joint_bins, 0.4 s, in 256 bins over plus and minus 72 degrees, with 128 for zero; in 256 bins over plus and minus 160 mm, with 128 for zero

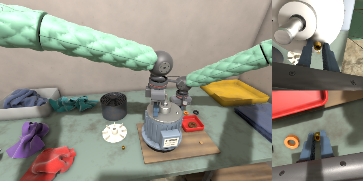R joints -42 122 14 110 104 -52 45, 668 -523 17, 0 0 -100, 24 97 0, 12. L joints 116 1 -103 107 112 -72 163, 526 -270 210, 0 0 -100, -90 44 0, 21. Torso joints 623. Camera 147 -40 567, 81 -31 -50, -36 -93 0

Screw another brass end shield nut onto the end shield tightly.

128 128 128 128 128 128 128 0 128 128 128 128 128 128 128 0 128
